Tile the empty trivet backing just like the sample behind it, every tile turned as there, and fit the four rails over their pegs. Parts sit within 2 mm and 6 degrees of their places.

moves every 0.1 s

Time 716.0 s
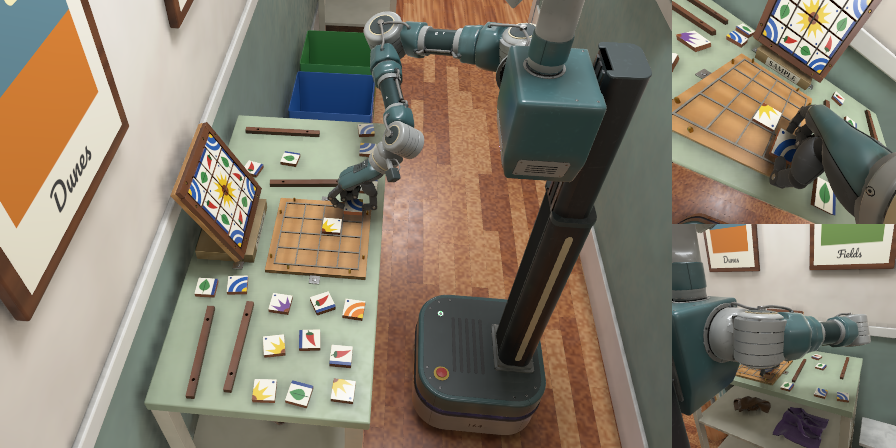C547 R513765505499599486400500508024t516520606i517574607m507545563r490542556l478541551e533700591

hold
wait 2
R501505499505500495500
R501509499509500489500
R501510499507500487500
R501509500504500488500
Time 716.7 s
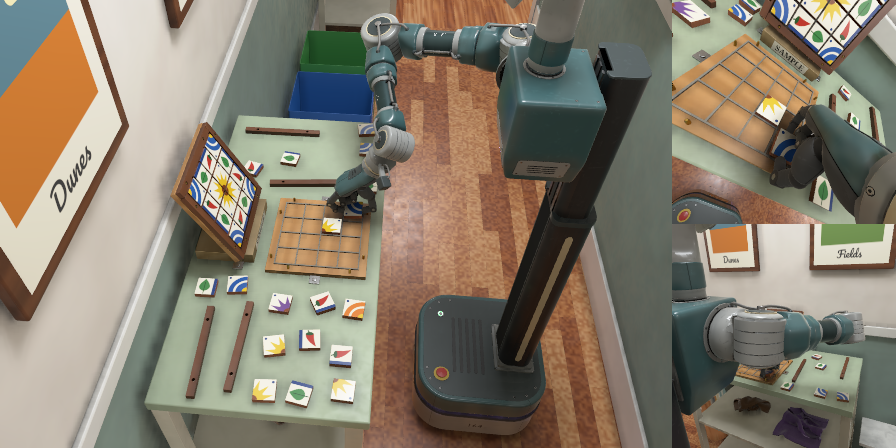C547 R513768505511599494401512508024t516520606i517574607m507545563r490542556l478541551e531699587

R502506500501500492500
R501503498
R500500497498501500500
R499500496496501500500
R498500498494501500500
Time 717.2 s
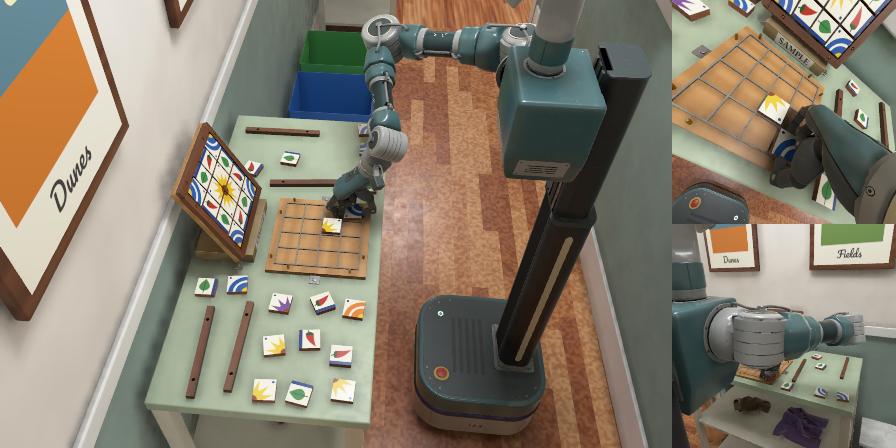C547 R513770504518598491402519509025t516520606i517574607m507545563r490542556l478541551e532700588

R497500500494501500500t501508498i501493498
Rt500503500i500497500
R500500500t500499500i500501500
R501499499t500499500
R502499499t500498500i500502500
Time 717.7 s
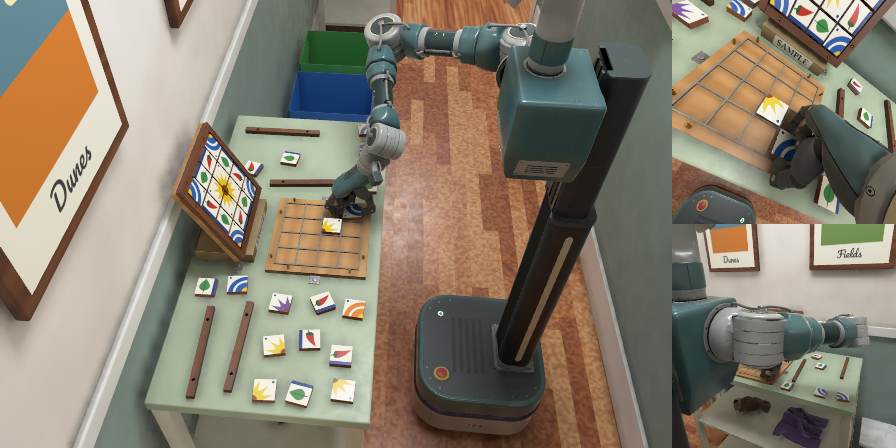C547 R513770505518597487402519508026t516519607i517575607m507545563r490542556l478541551e533701590

R502498499t499498500i500503500e499495501
R503497499t498496500i499504502
R502497499t499497501i499502501m500499504r500498502l500499502
Rt500498501m500499506r500498506l501498505
Rm500500506l500499504
